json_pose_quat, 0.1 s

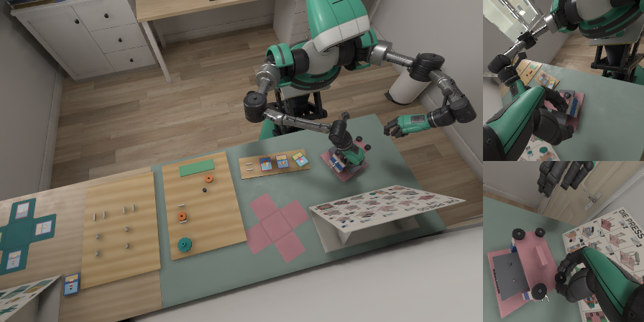R 579 -56 122, -1 -1 -100, 59 81 -1, 16, tips 14 31 124, 24 63 125, 6 62 124, -9 40 60, -21 39 54. L 541 143 197, -1 0 -100, 49 87 0, 34, tips 15 -22 124, 23 -71 126, 7 -71 125, -10 -40 66, -22 -39 59. Base. Camera 887 -566 1021, -43 8 -90, 25 97 -4
{"right": {"position": [0.579, -0.056, 0.122], "rotation": [0.003, -0.308, -0.951, 0.005], "gripper": 0.016, "thumb": [0.014, 0.031, 0.124], "index": [0.024, 0.063, 0.125], "middle": [0.006, 0.062, 0.124], "ring": [-0.009, 0.040, 0.060], "little": [-0.021, 0.039, 0.054]}, "left": {"position": [0.541, 0.143, 0.197], "rotation": [0.003, -0.254, -0.967, 0.000], "gripper": 0.034, "thumb": [0.015, -0.022, 0.124], "index": [0.023, -0.071, 0.126], "middle": [0.007, -0.071, 0.125], "ring": [-0.010, -0.040, 0.066], "little": [-0.022, -0.039, 0.059]}, "base": [0.000, 0.000, 0.000]}

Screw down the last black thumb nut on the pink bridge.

{"right": {"position": [0.578, -0.055, 0.121], "rotation": [0.004, -0.507, -0.862, 0.005], "gripper": 0.001, "thumb": [0.018, 0.047, 0.119], "index": [0.023, 0.056, 0.123], "middle": [0.006, 0.057, 0.122], "ring": [-0.009, 0.041, 0.057], "little": [-0.021, 0.040, 0.052]}, "left": {"position": [0.541, 0.144, 0.197], "rotation": [0.002, -0.253, -0.968, 0.000], "middle": [0.006, -0.072, 0.125], "little": [-0.021, -0.039, 0.059]}}
